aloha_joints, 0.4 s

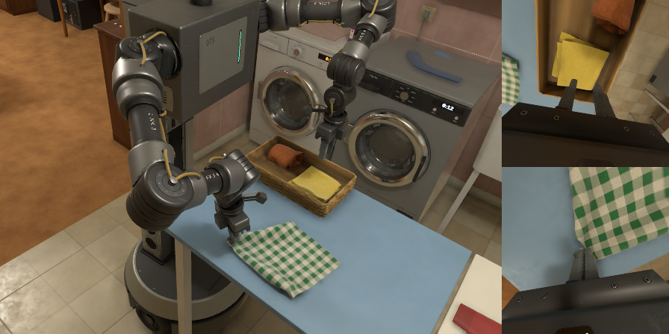R joints 73 42 -106 128 -67 -29 105, 363 -229 27, 7 13 -99, 91 -42 1, 2. L joints 105 19 -120 118 -62 1 0, 442 149 144, 0 0 -100, 10 100 0, 31. Torso joints 777. Base. Camera 769 -894 903, -39 68 -62, 83 55 9
[1.824, 0.323, -2.089, 2.056, -1.080, 0.024, 0.004, 0.28, 1.280, 0.740, -1.849, 2.228, -1.165, -0.505, 1.825, 0.02, 0.777, 0.000, 0.000, 0.000]

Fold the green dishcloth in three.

[1.824, 0.323, -2.089, 2.056, -1.080, 0.024, 0.004, 0.29, 1.292, 0.739, -1.847, 2.235, -1.173, -0.492, 1.824, 0.24, 0.777, 0.000, 0.000, 0.000]
